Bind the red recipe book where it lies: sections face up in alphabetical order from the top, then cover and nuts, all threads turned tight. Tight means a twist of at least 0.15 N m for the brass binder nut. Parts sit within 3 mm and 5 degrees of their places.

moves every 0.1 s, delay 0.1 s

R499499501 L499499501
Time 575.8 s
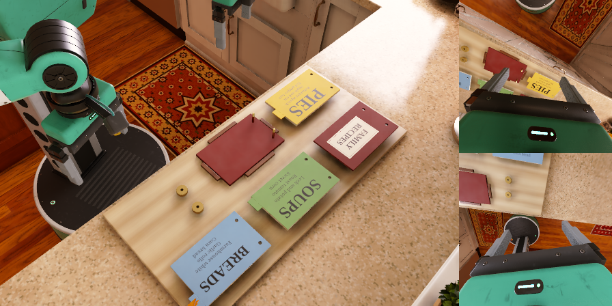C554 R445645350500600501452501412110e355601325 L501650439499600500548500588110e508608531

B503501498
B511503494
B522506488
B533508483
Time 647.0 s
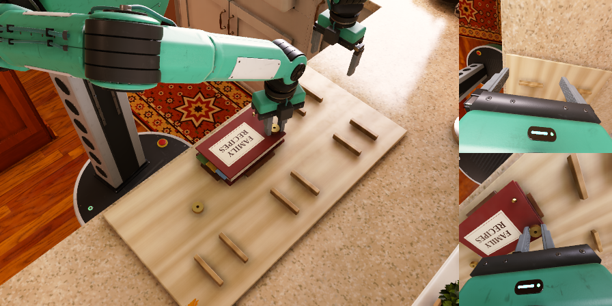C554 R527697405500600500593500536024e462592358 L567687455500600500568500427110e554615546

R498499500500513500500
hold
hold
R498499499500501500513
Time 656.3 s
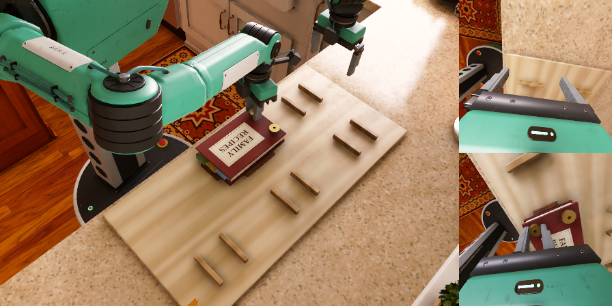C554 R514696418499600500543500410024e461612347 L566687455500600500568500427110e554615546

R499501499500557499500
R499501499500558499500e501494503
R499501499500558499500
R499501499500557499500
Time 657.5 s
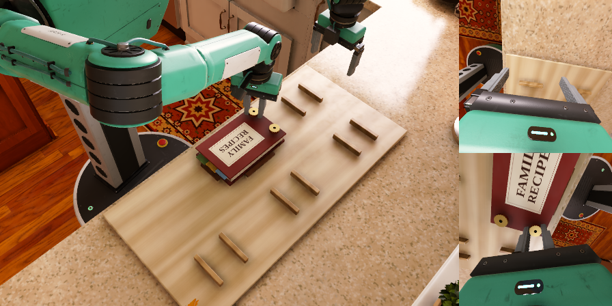C554 R515696418499600501409499541024e461603351 L567687455500600500568500427110e554615546

R498500499499558499500
R498500499499558499500
R497500499499557499500e502486510
R497500499499557499500
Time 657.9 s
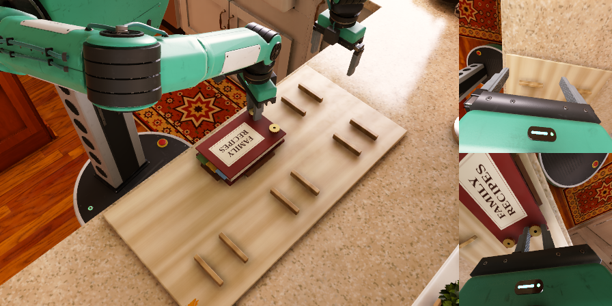C554 R515696418500600501468499595024e462597354 L567687455500600500568500427110e554615546

R497500499499557499500
R497500499500557500500e502485514
R497500499500557500500
R497500500500557500500
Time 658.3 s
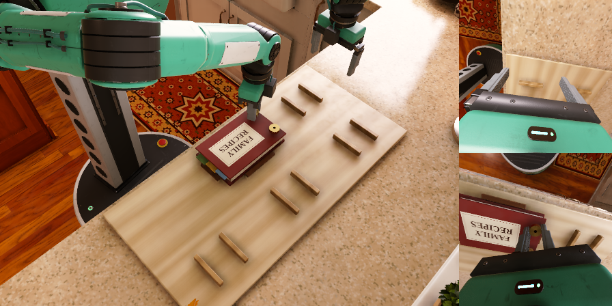C554 R515696418500600501547499588024e462591358 L567687455500600500568500427110e554615546

R497500500500557500500
R497500500500557500500
R498500500500553500510
R498500500499534500508
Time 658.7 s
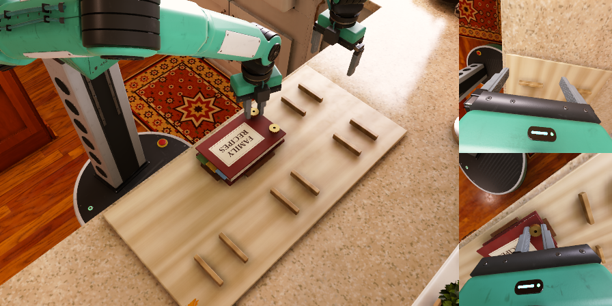C554 R515696418500600500596500526024e462584365 L567687455500600500568500427110e554615546

R498500500499514500500
hold
R499499499500496500500
R499499500500476500500
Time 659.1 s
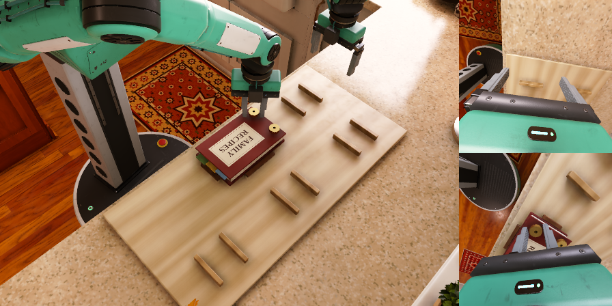C554 R515697418500600500600500496032e462581368 L566687455500600500568500427110e554615546

R498499500500456500500
R498499500500445500500
R498499500500442501500
R499499500500442501500
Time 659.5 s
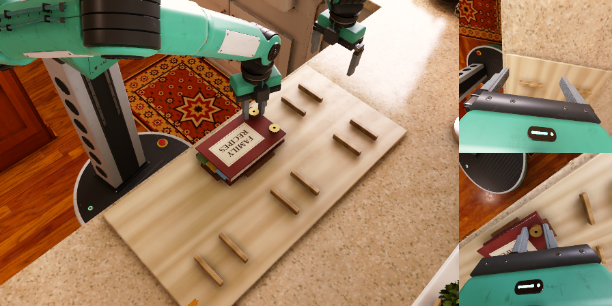C554 R514696418500600500589500546032e462586363 L566687455500600500568500427110e554615546

R499500500500442500500
R499500500500442500500e500516488
R498499500500442500500
R499499499500443501500
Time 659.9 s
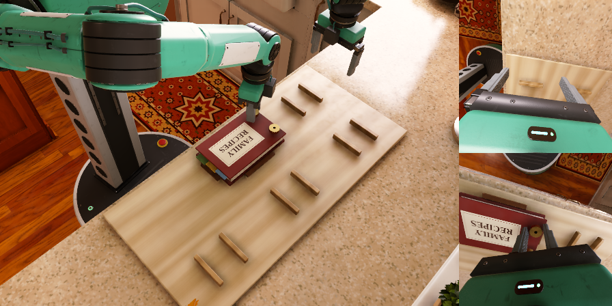C554 R515697418500600500525500597032e462593357 L567687455500600500568500427110e554615546

R499500500500443501500
R499500500500442501500e500514493
R498499500500442500500
R498499500500442500500
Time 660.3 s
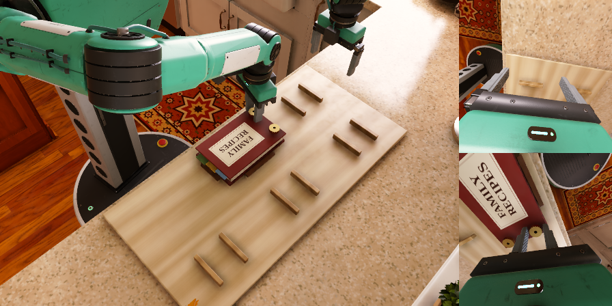C554 R515697418500600500446500584032e462599353 L566687455500600500568500427110e554615546

R499499500500442500500
R499499500500443501500
R499499500500443501500e501510497
R498499500500442501500
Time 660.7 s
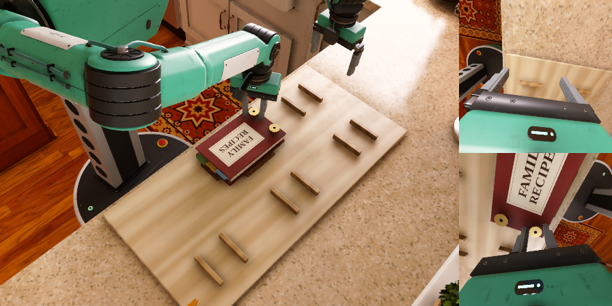C554 R515696418500600500401500517032e461604350 L566687455500600500568500427110e554615546

R498499500500442500500
R498500500500442500500
R499499499500442500500e500509497
R499499500499442501500
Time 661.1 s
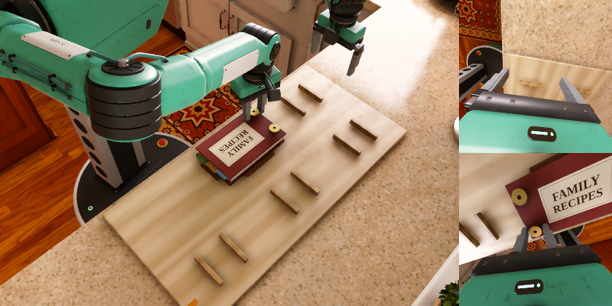C554 R514696418500600500421500439032e461608348 L566687455500600500568500427110e554615546

R499499500499445501500
R499500501500457500500
R499499500500472500500
R498499500500487500500
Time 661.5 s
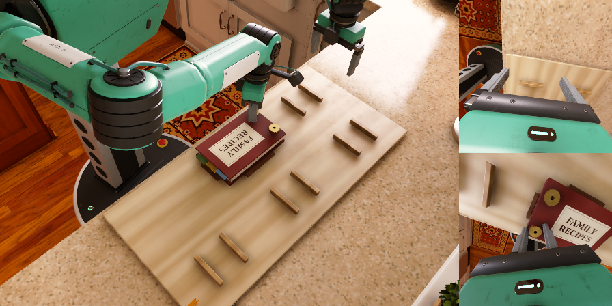C554 R515697418500600500484500401032e461611347 L567687455500600500568500427110e554615546

R498499501500496500500
hold
R499499500500500500468
hold
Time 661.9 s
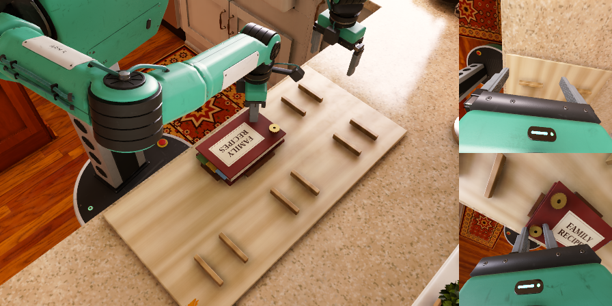C554 R515697418500600500496500400032e461612347 L566687455500600500568500427110e554615546

hold
hold
R499499500500504500500
R499499500500522499500e501494503
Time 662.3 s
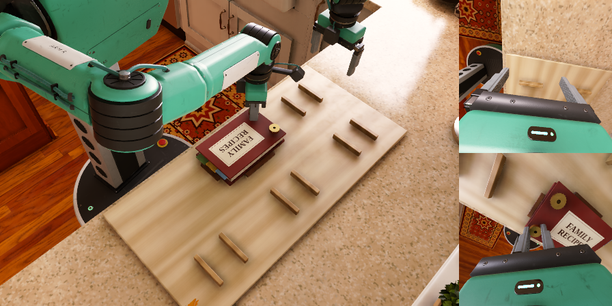C554 R515696418500600500496500400023e461612347 L566687455500600500568500427110e554615546

R498499500500542499500
R498499500500552499500
R498499500500554499500
R498499500500554499500
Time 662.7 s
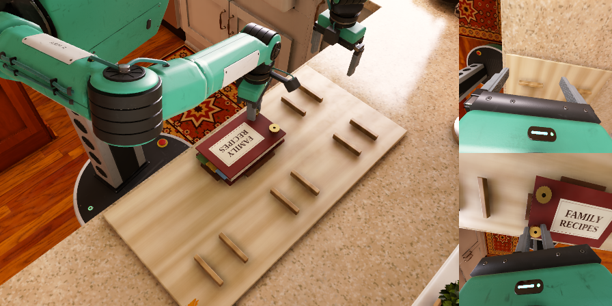C554 R515697418500600500458500409023e461609348 L567687455500600500568500427110e554615546

R498499500500555499500e501492504
R498499500501555499500
R498499501501555499500
R499499501500554499500e501490505
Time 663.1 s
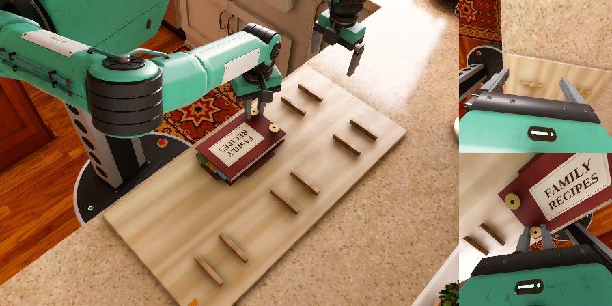C554 R515697418500600500403500475022e461606350 L567687455500600500568500427110e554615546

R499499501500554499500
R499499500500555499500
R499499500500555498500
R499499500500555498500e501489507
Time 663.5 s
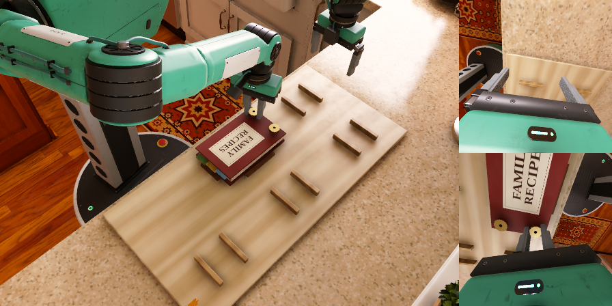C554 R515697418499600500414499551022e462602352 L566687455500600500568500427110e554615546

R499499500500555498500
R499499500500555499500
R499499500500554499500
R499499500499554499500e502485511
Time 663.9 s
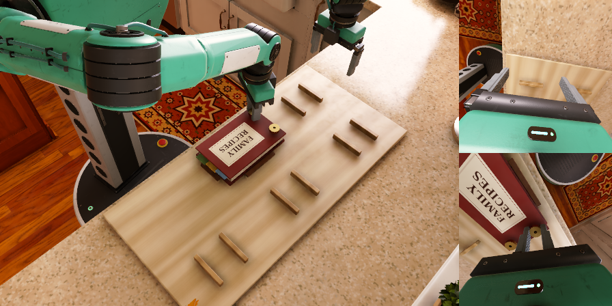C554 R514697418499600501475499597022e462598354 L566687455500600500568500427110e554615546

R499499500499555499500
R499499500499555499500
R499498500499555499500
R499498499499554499500e501484515
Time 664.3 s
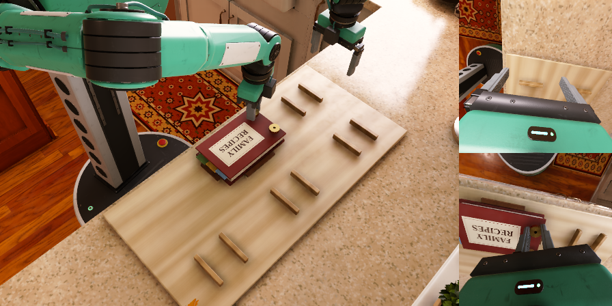C554 R515697418500600500551500586022e462592358 L566687455500600500568500427110e554615546

R499498499500554499500
R499498499500555499500
R498498500500551499500
R498498500500533499500
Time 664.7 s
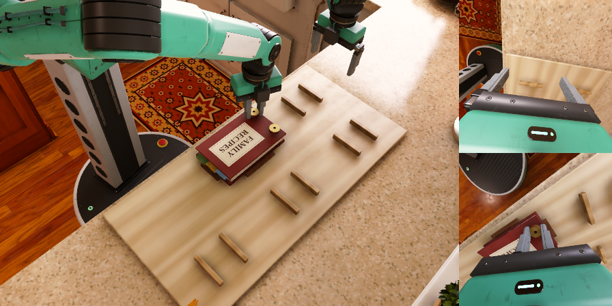C554 R515697418500600500597500525022e462585364 L567687455500600500568500427110e554615546

hold
hold
hold
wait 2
R498498499
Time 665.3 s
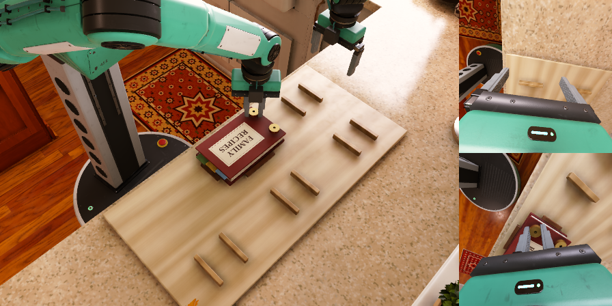C554 R515697418500600500600500497022e462582367 L567687455500600500568500427110e554615546

hold
hold
R499498499499501500510
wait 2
R498499500
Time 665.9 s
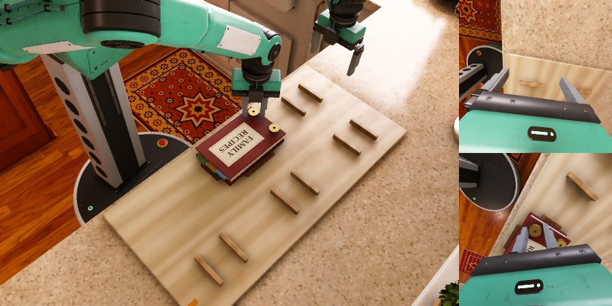C554 R515696418500600500600500496032e462582367 L566687455500600500568500427110e554615546

R498499500500487500500
R498499500500465500500
R499499499500449500500
R499500500500443501500
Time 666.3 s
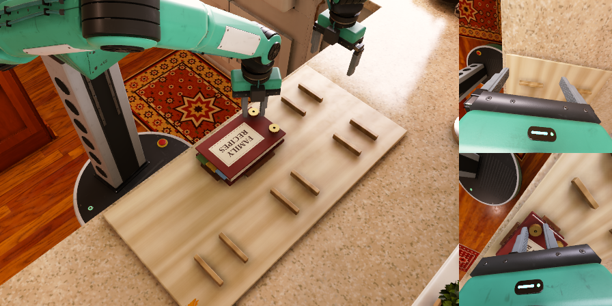C554 R515696418500600500600500509032e462584365 L566687455500600500568500427110e554615546

R499500500500442501500
R498499500500442500500e500517487
R498499500500443500500
R498499500500442500500
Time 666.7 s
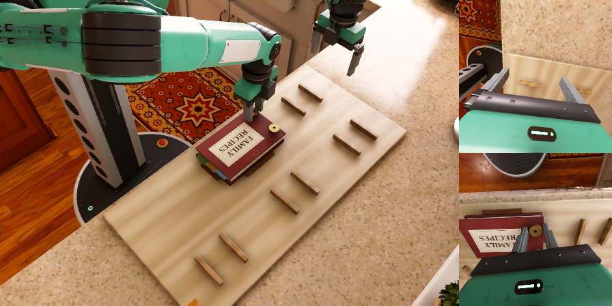C554 R515696418500600500562500578032e462591358 L567687455500600500568500427110e554615546

R499499500500442501500
R499499500500442501500e501515492
R499500500500443501500
R499499500500443500500
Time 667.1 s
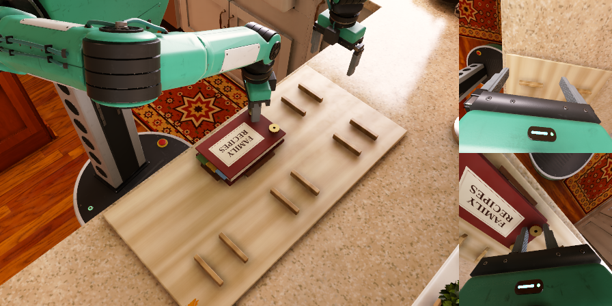C554 R515696418500600500474500597032e462597354 L566687455500600500568500427110e554615546

R498499500500442500500
R498499500500442500500e500512495
R499500500500442501500
R499499500500442501500
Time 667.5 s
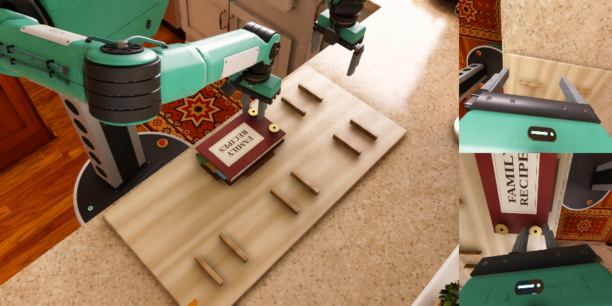C554 R514696418500600500411500546032e461602351 L566687455500600500568500427110e554615546

R499499500500442501500
R498499500500443500500e501509498
R498499500500443500500
R498499500500442500500
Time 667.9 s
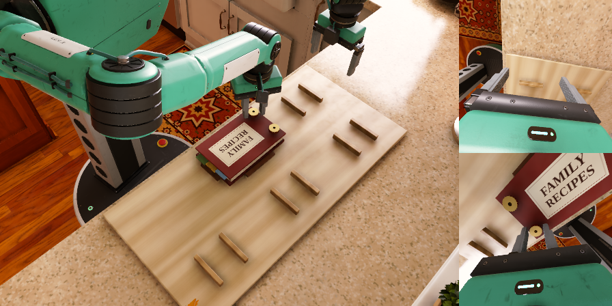C554 R515696418500600500406500466032e461607349 L567687455500600500568500427110e554615546

R499500500500442501500
R499500499499442501500e501507499
R499499499499450500500
R498499500500465500500
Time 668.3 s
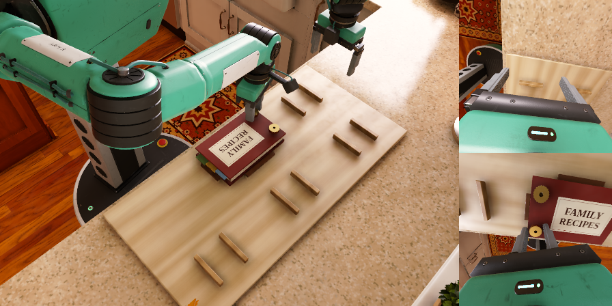C554 R515696418500600500462500408032e461610348 L566687455500600500568500427110e554615546

R498500501500480500500
hold
R499499500500498500500
hold
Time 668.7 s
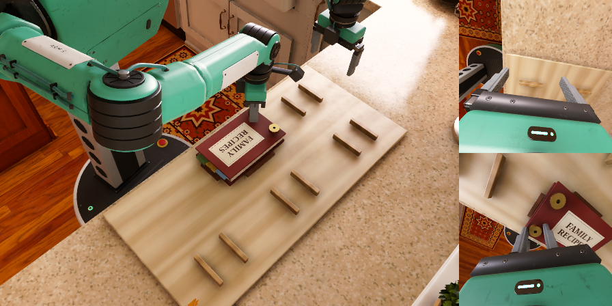C554 R515696418500600500496500400032e461611347 L566687455500600500568500427110e554615546

R498499500500500500468
hold
hold
hold
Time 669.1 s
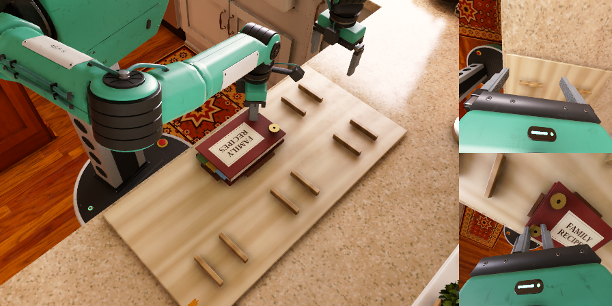C554 R514696418500600500496500400023e461611347 L566687455500600500568500427110e554615546

R499499499500512500500
R499499499500533500500
R499499500500549499500
R499499500500554499500e501493503
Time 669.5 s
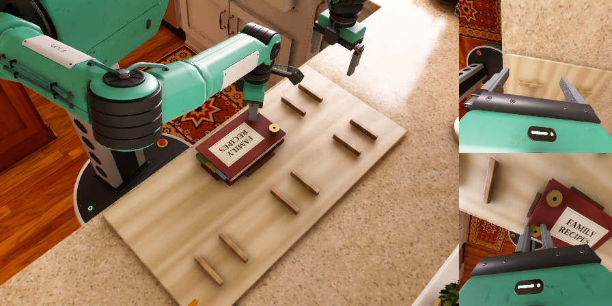C554 R514696418500600500476500403022e461611348 L566687455500600500568500427110e554615546

R499499500500554499500
R499499500500555499500
R499499500500555499500e500491503
R499499500500555498500
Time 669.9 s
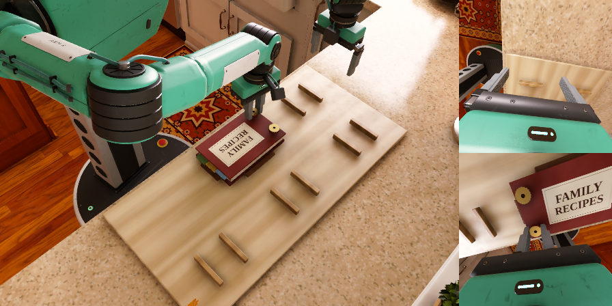C554 R514696418499600500415499448022e461608349 L566687455500600500568500427110e554615546

R499499500500554498500
R499499500500554498500
R499499500500555499500e501491505
R499499500500555499500
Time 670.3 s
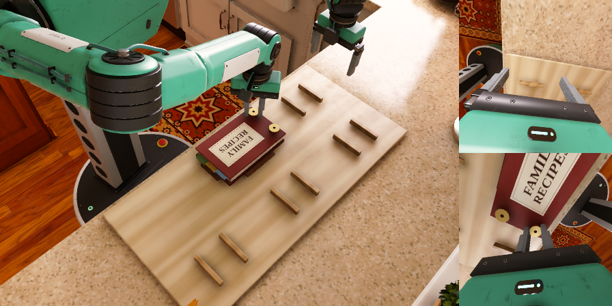C554 R514696418499600500401499513022e461604350 L566687455500600500568500427110e554615546

R499499500500555498500
R499499500500555498500
R499499500500554499500e501487508
R499499499499554499500
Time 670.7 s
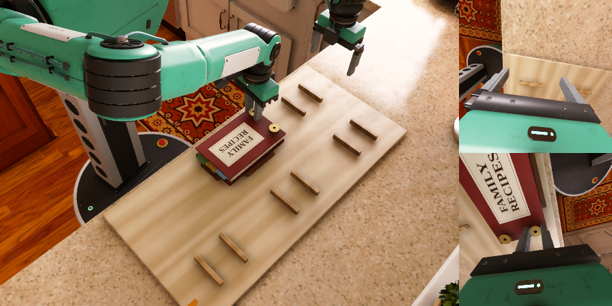C554 R514696418500600501440499580022e462600352 L566687455500600500568500427110e554615546

R499499499499555499500
R499499499499555499500
R499499499499555499500
R499499499499554499500
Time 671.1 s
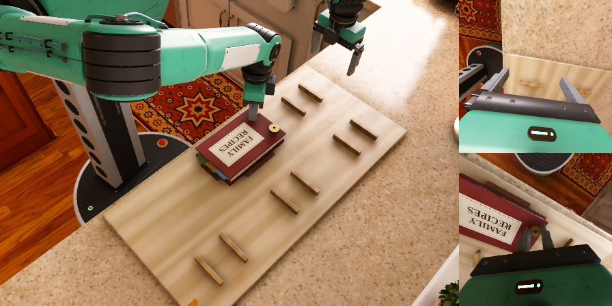C554 R514696418499600501524500597022e462595356 L566687455500600500568500427110e554615546

R499499499499554499500e502484514
R499499499499555499500
R499499500499555499500
R499499500500555499500
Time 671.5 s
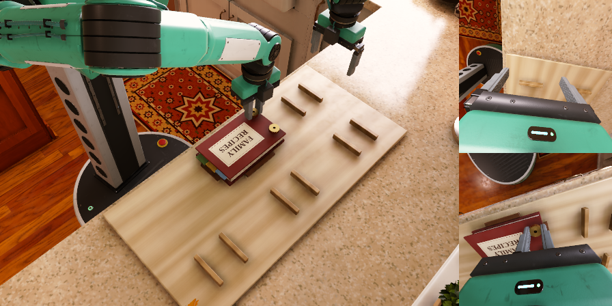C554 R515696418499600500585500552022e462588361 L566687455500600500568500427110e554615546

R499499499500543499500
R499499499500522499500
hold
hold
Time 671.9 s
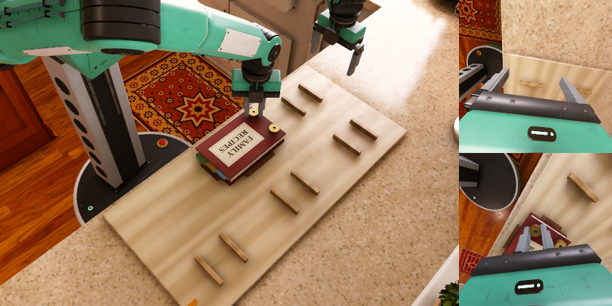C554 R515697418499600500600501496022e462583365 L566687455500600500568500427110e554615546

R498499499499500499510
hold
hold
R499499501
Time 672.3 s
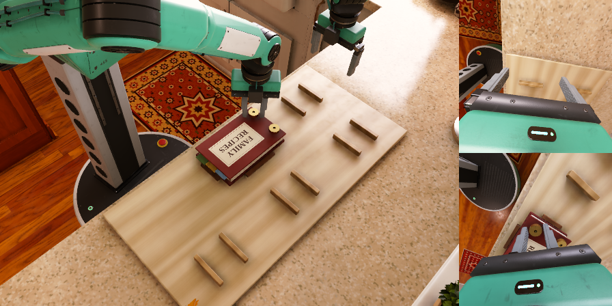C554 R515696418500600500600500496032e462583366 L567687455500600500568500427110e554615546

R499499501500496500500
R499499500500478500500
R498499500500458500500
R498499499500448501500
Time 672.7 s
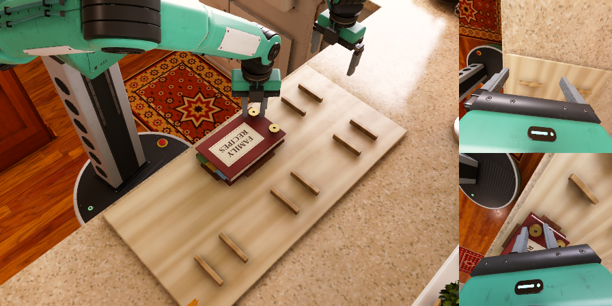C554 R515696418500600500600500508032e462584365 L566687455500600500568500427110e554615546

R499499499500446501500
R499499500500446500500
R499499501500445500500e500515490
R498500500500445500500
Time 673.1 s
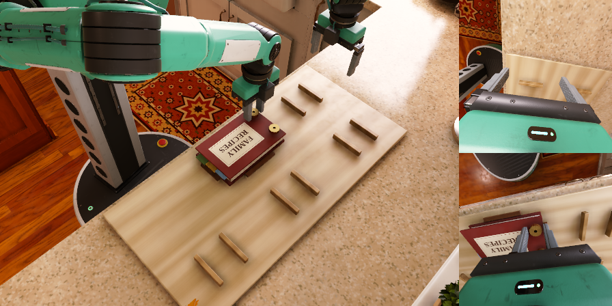C554 R515696418500600500567500575032e462591358 L567687455500600500568500427110e554615546

R499499500500446500500
R498499499500446501500
R499499500500446501500
R499500500500445500500e501513494
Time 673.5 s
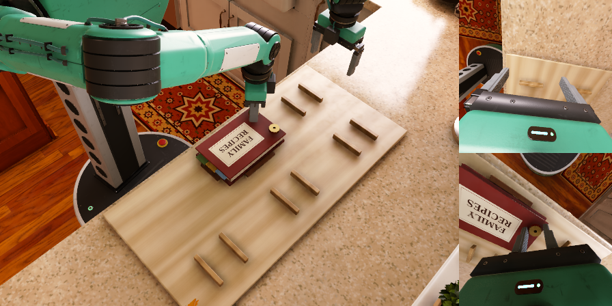C554 R515696418500600500494500600032e462597354 L566687455500600500568500427110e554615546

R499499500500445500500
R498499500500446500500
R498499500500446500500
R498500500500446501500
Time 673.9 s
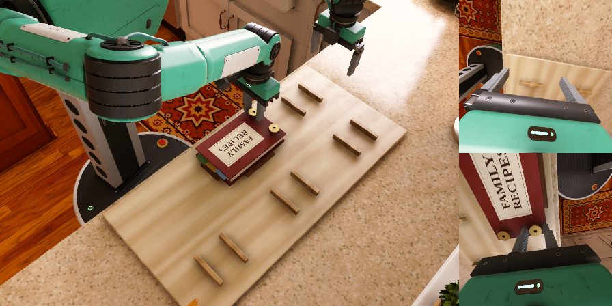C554 R515696418500600500426500567032e461602351 L566687455500600500568500427110e554615546

R499499500499445501500e501511497
R499499500500445500500
R499499500500446500500e500508497
R498500499500446501500
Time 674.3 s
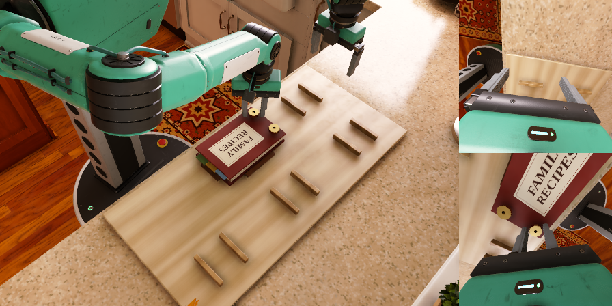C554 R515696418500600500400500494032e461606349 L567687455500600500568500427110e554615546

R498499500499446501500
R499499500500445501500
R499499500500445500500e500507498
R499500500500446500500
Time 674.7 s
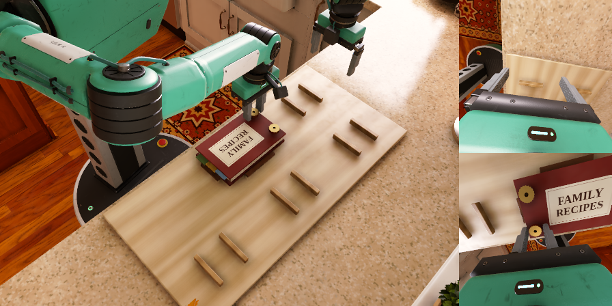C554 R515696418499600500433500426032e461610348 L566687455500600500568500427110e554615546

R498499500500446500500
R498499500500446501500
R498499500499448501500
R499500500499459500500e501504500
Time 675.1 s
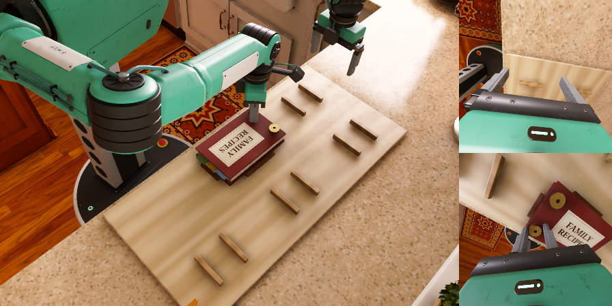C554 R514696418500600500505500400032e461612347 L566687455500600500568500427110e554615546

R499500500500473500500
R498500500500486500500
hold
hold
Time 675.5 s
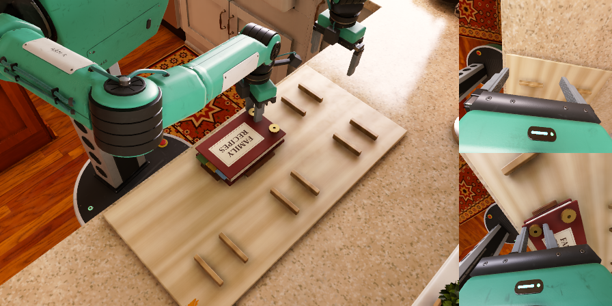C554 R515697418500600500546500411032e461614347 L567687455500600500568500427110e554615546

R499499500500501500468
hold
hold
hold
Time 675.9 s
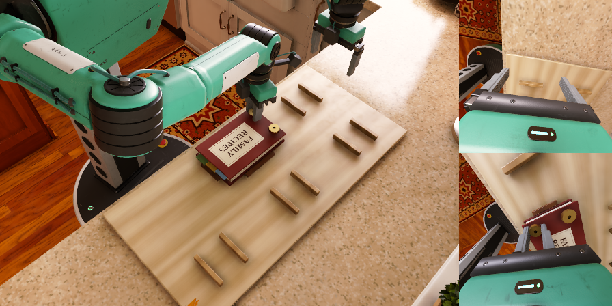C554 R515697418500600500546500411024e461614347 L566687455500600500568500427110e554615546

R499499500500503500500
R499499500500522500500
R499499500500542499500e500495501
R499499500500553499500
R499499500500555499500
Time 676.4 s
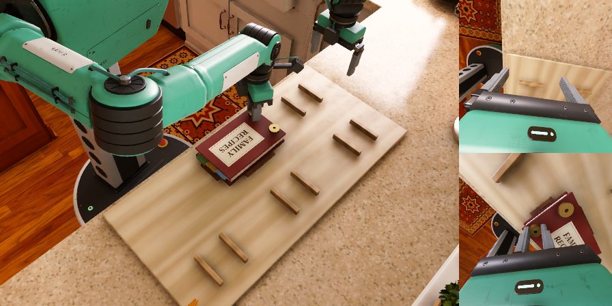C554 R515697418500600500518500402024e461613347 L566687455500600500568500427110e554615546

R499499500500556499500e501494503
R499499500500556499500
R499499500500555499500
R499499500500555498500
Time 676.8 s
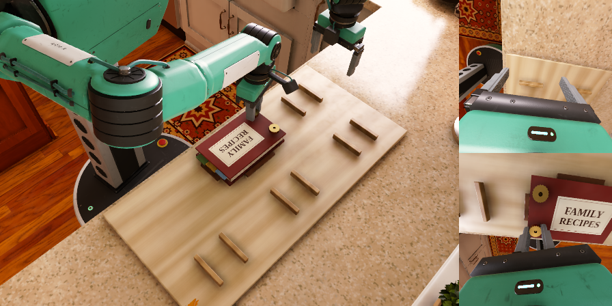C554 R515697418499600500442499418024e461610348 L566687455500600500568500427110e554615546

R499499500500555498500e500491503
R499499500500556498500
R499499500500556499500
R499499500500555499500
